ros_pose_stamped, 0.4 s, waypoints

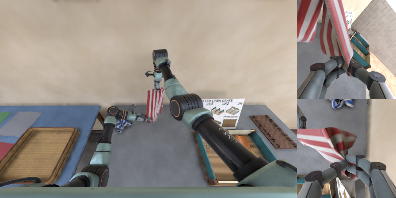R 666 -63 406, 0 0 -100, 100 0 0, 0, tips 0 -6 143, 12 7 145, -12 7 145. L 490 5 282, 7 -92 -38, -75 -30 59, 0, tips 0 6 146, 12 -5 147, -12 -4 146. Base. Head 0 48. Camera 131 0 887, 67 0 -74, 0 -100 0
right_pose: {position: {x: 0.6657, y: -0.0631, z: 0.4062}, orientation: {x: 0.708, y: 0.706, z: -0.002, w: 0.000}}
right_gripper: {position: 0.0000}
right_thumb: {thumb_x: 0.0000, thumb_y: -0.0060, thumb_z: 0.1425}
right_index: {index_x: 0.0115, index_y: 0.0068, index_z: 0.1447}
right_middle: {middle_x: -0.0115, middle_y: 0.0068, middle_z: 0.1448}
left_pose: {position: {x: 0.4903, y: 0.0052, z: 0.2825}, orientation: {x: 0.764, y: -0.325, z: 0.254, w: 0.496}}
left_gripper: {position: 0.0000}
left_thumb: {thumb_x: 0.0000, thumb_y: 0.0064, thumb_z: 0.1455}
left_index: {index_x: 0.0115, index_y: -0.0048, index_z: 0.1466}
left_middle: {middle_x: -0.0115, middle_y: -0.0039, middle_z: 0.1465}
base: {forward: 0.0000, left: 0.0000, turn_left: 0.000}
head: {pan: -0.001, tilt: 0.838}

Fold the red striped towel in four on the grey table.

right_pose: {position: {x: 0.6662, y: -0.0632, z: 0.4069}, orientation: {x: 0.718, y: 0.696, z: -0.001, w: 0.001}}
right_thumb: {thumb_x: 0.0000, thumb_y: 0.0159, thumb_z: 0.1294}
right_index: {index_x: 0.0115, index_y: -0.0115, index_z: 0.1351}
right_middle: {middle_x: -0.0115, middle_y: -0.0118, middle_z: 0.1350}
left_pose: {position: {x: 0.4821, y: 0.0059, z: 0.2935}, orientation: {x: 0.765, y: -0.318, z: 0.243, w: 0.506}}
left_thumb: {thumb_x: 0.0000, thumb_y: -0.0235, thumb_z: 0.1260}
left_index: {index_x: 0.0115, index_y: 0.0186, index_z: 0.1332}
left_middle: {middle_x: -0.0115, middle_y: 0.0197, middle_z: 0.1332}
